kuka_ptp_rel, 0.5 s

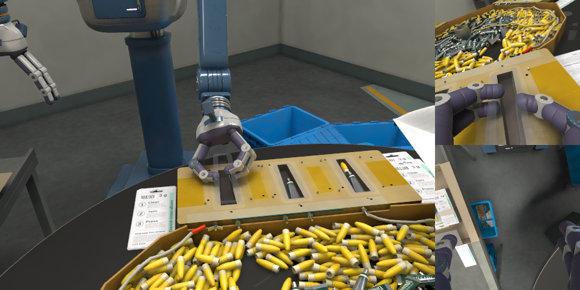R joints 131 -17 65 12 -64 -81, 642 -83 181, 0 -1 -100, 1 100 -1, 126, tips 0 -75 146, 12 74 147, -12 74 147. L joints 112 14 86 -1 38 66, 758 348 55, 87 14 -47, 1 -96 -29, 14, tips 0 17 129, 12 -11 129, -12 -15 131. Torso joints 656. Camera 1341 406 460, -86 -10 -49, -9 100 -5

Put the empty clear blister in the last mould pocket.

R: PTP_REL {A1 -0.07, A2 0.04, A3 -0.17, A4 -0.05, A5 -0.12, A6 0.02}
L: PTP_REL {A1 -0.81, A2 -0.21, A3 -1.34, A4 -0.01, A5 -0.58, A6 2.24}
L: GRIP(14.6)
L: SET_thumb({thumb_x 0.0, thumb_y 2.9, thumb_z 0.6})
L: SET_index({index_x 0.0, index_y -1.1, index_z -0.1})
L: SET_middle({middle_x 0.0, middle_y -4.5, middle_z 1.4})
